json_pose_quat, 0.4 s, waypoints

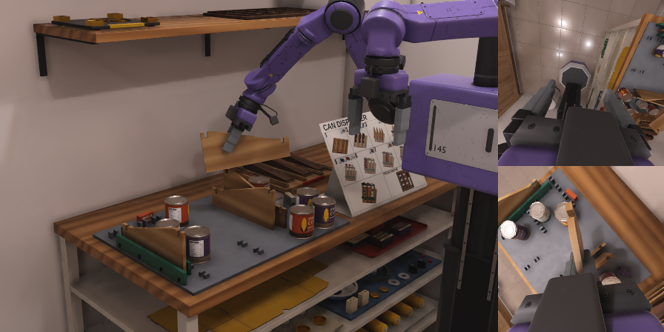R 341 -615 1100, 43 -22 -88, -50 -87 -3, 13. L 489 -17 1288, 0 0 -100, 0 -100 0, 94. Base. Camera 1481 620 1599, -67 -67 -31, -71 70 1
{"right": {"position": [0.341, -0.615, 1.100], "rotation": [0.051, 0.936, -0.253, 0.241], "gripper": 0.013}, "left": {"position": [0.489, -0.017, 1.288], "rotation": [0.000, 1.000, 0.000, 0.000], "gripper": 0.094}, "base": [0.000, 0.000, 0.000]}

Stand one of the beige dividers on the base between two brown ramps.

{"right": {"position": [0.208, -0.710, 1.100], "rotation": [0.111, 0.868, -0.436, 0.210], "gripper": 0.000}}
